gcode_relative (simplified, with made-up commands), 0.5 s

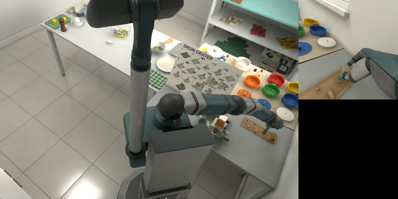R 116 -774 949, 32 -13 -94, -38 -92 0, 9, tips 15 30 124, 16 64 126, 7 44 74. Base. Camera -472 267 2150, 60 -19 -78, -21 -98 7

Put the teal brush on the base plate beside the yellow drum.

G91 G1 X0.0 Y0.0 Z0.0 A0.0 B0.0 C0.0 S0.0
M100 (thumb) 0.0 8.1 -3.0
M100 (index) 0.7 -8.8 -2.5
M100 (middle) 0.0 -0.8 -2.5
